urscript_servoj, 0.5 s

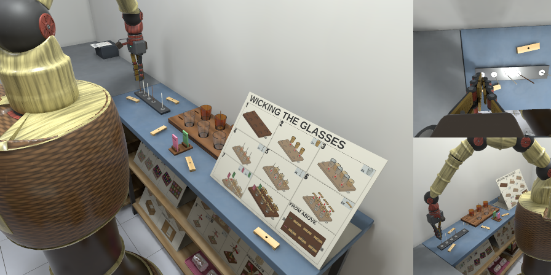R joints -29 44 31 67 0 38 44, 623 325 93, 0 0 -100, -27 -96 0, 1. Torso joints 363. Camera -273 -730 666, 66 49 -57, 60 -80 1
servoj([-0.4992, 0.7638, 0.5379, 1.1754, 0.0057, 0.6607, 0.7692])
rq_move(252)
set_torso([0.363])

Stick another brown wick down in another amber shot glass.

servoj([-0.4986, 0.7368, 0.5351, 1.1910, 0.0055, 0.6746, 0.7688])
rq_move(255)
